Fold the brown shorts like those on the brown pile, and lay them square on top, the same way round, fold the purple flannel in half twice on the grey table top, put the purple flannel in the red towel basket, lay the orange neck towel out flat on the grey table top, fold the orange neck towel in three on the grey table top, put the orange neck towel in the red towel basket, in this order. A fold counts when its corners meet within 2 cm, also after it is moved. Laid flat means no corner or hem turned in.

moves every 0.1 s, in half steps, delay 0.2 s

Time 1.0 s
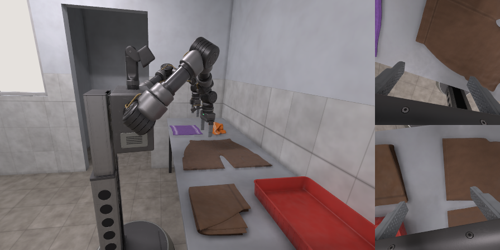C518 R533592499500600500473500596110e518484447 L521590601500600500527500404110e463508615

hold
B501500503
B502500510
L500500500 B504500521
B505500532
R499500504 L497502505 B507500541
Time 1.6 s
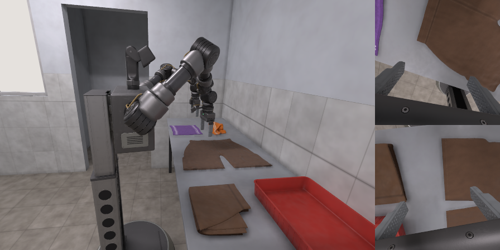C518 R533592501500600500471500596110e519484448 L519590603500600500529500404110e462508615

B509500550
B511501558
B512501565
L498500500 B513501571
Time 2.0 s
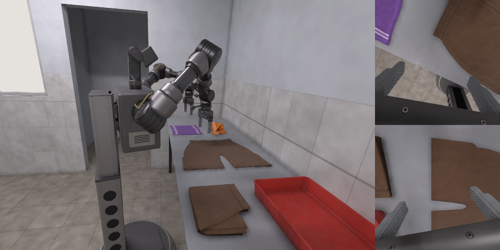C518 R532592516500600500459500591110e524484460 L505590616500600500541500409110e448508620

R498500502 B514501576
B514501580
B515501582
B515501582
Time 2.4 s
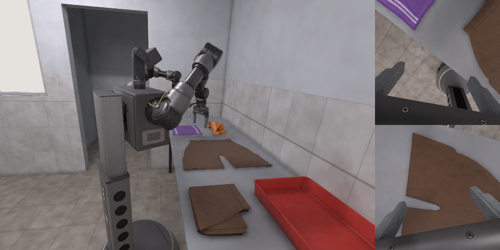C518 R525592541500600500440500580110e529484484 L478590632500600500560500420110e422508624

L500498498 B515501583
B515501581
B514501577
B513501572
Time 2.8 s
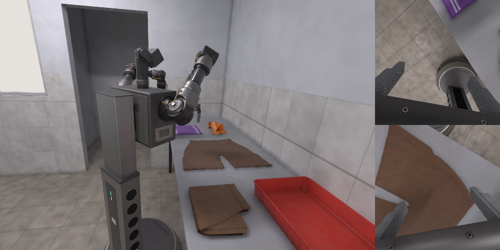C518 R512592566500600500423500564110e529485512 L443590644500600500577500436110e391508622

B512501566
L502498498 B511501560
R502498498 B509501550
B508501541
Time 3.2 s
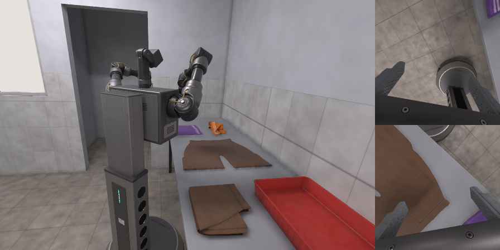C518 R495592585500600500411500546110e524485536 L412590647500600500589500454110e365508614

L504498499 B506501533
R504500497 B504500522
B502500512
L504498499 B505500504
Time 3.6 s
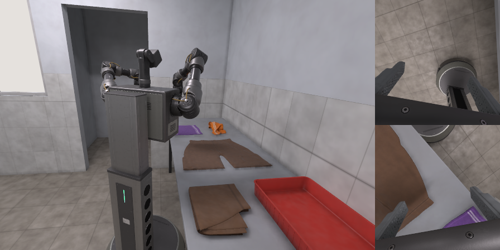C518 R485592594500600500407500536110e518484550 L396590646500600500593500464110e351508607

B515500501
B530500500
B544500499
B554500499
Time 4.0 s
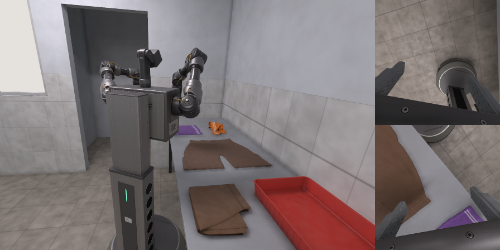C518 R485591597500600501406500534110e518484554 L395589647500600501594500466110e349508608

B558500499
L502502502 B557500499
B551500499
B540500500
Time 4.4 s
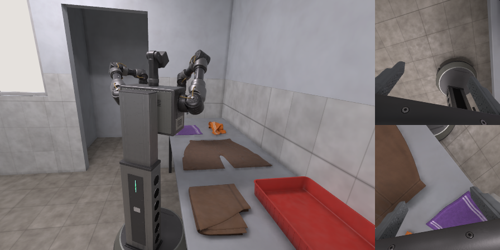C518 R493592620500600500406500534110e525484574 L403591671500600500594500466110e356508627

B526500500
B512500499
B503500495
B502500487
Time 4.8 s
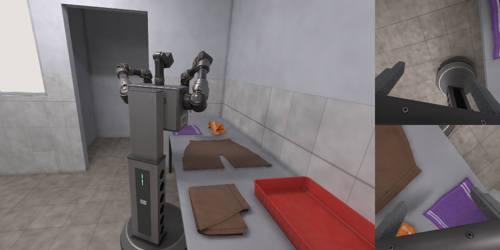C518 R498592634500600499406500534110e531484590 L409591685500600499594500466110e363508644

B505500477
R507502503 B507500467
L507504507 B510500458
B512500450
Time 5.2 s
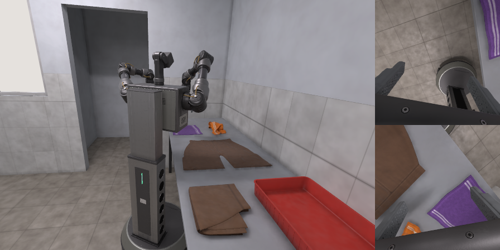C518 R503591632500600500408500539110e534484589 L416590687500600500592500461110e367508649

L504498499 B513499443
B514499435
B516499430
R504500499 L504500499 B518499425
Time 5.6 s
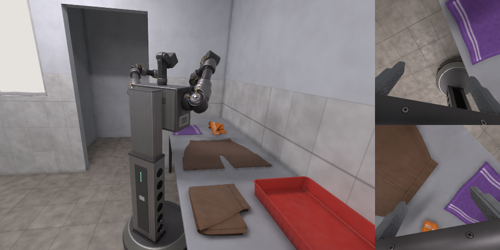C518 R521592628500600500415500552110e544484581 L443590696500600500585500448110e387508664

B519499420
B519499417
B519498415
B519498414
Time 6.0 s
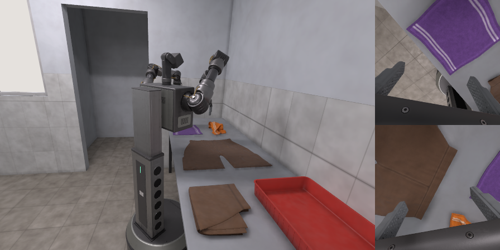C518 R545592618500600500428500570110e556484567 L484591701500600500572500430110e421508682

R499500496 B519498416
B519498418
B519498421
B518499425
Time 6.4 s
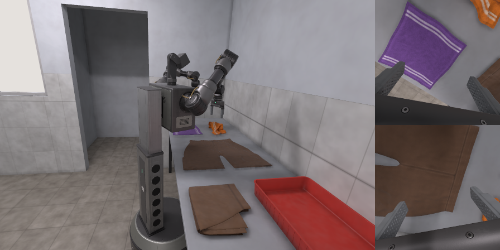C518 R568592599500600500448500585110e566484548 L530590695500600500552500415110e464508692

B516499432
B514499436
B513499441
R498498500 L496498501 B512499449
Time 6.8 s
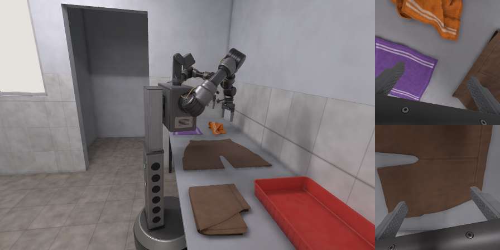C518 R584592579500600500467500595110e571484529 L567591681500600500533500405110e503508692

B510499458
B508499467
R496500503 B506499476
B503500485
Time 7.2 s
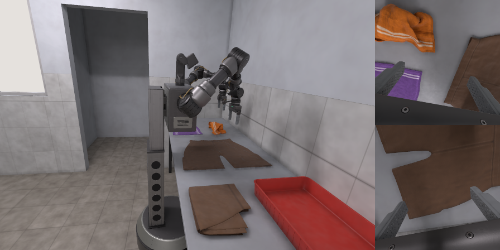C518 R592592564500600500481500598110e572484515 L589590668500600500519500402110e530508687

R496498503 L495500503
R498498502
hold
hold
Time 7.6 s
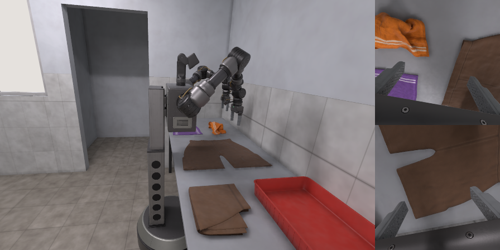C518 R593592561500600500485500599110e572484511 L594590664500600500515500401110e538508685

hold
hold
L500498498
hold
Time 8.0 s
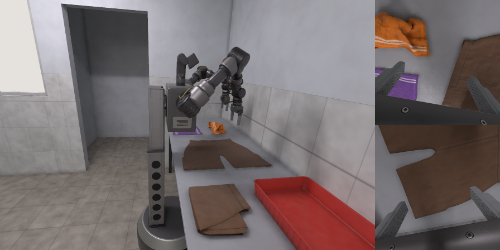C518 R593592561500600500485500599110e572484511 L594591664500600500515500401110e538508685

hold
hold
hold
R505504497500504500500 L502504498500504500500
R509508494500508500495 L501510494500508500495
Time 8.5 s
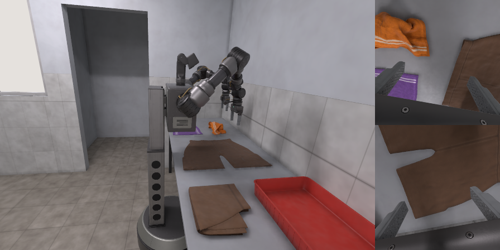C518 R593592561500600500485500599110e572484511 L594590664500600500515500401110e538508685

R520518488500516500500 L504520489500516500500
R531526483500522500489 L507528484500522500489
R540536478500530500500 L510536480500530500500
R546542474500534500495 L509540476500534500495
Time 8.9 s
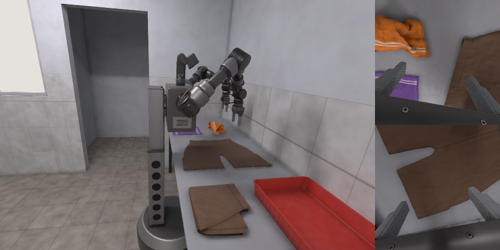C518 R595594560500600500492500600099e573486511 L594593663500600500508500400099e539509685

R548544474500534500500e544548477 L509542476500536500500
R548542474500534500494e551558469 L509544476500536500494
R548542474500536500500e545556472 L511544475500534500500
R548542474500536498495e540554476 L511544475500534500495
